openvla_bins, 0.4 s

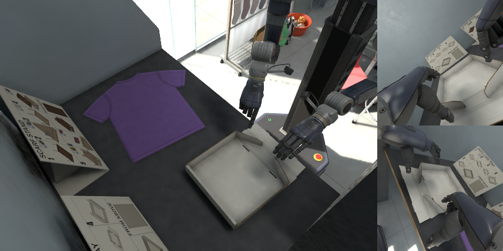R 247 -45 1094, 4 57 82, -30 79 -54, 72, tips 15 -13 123, 16 105 124, 6 43 74, -10 40 66, -21 39 60. L 336 84 989, -41 77 49, 69 -9 72, 96, tips 15 12 123, 21 -106 124, 4 -106 125, -12 -107 122, -28 -104 103. Base. Camera 1738, -4 -58 -82

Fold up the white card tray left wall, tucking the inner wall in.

140 152 111 126 96 84 189 128 128 128 128 128 128 128 128 128 128 128 128 128 128 128 171 117 171 115 112 139 255 128 128 128 128 128 128 128 128 128 128 128 128 128 128 128 128 128 128
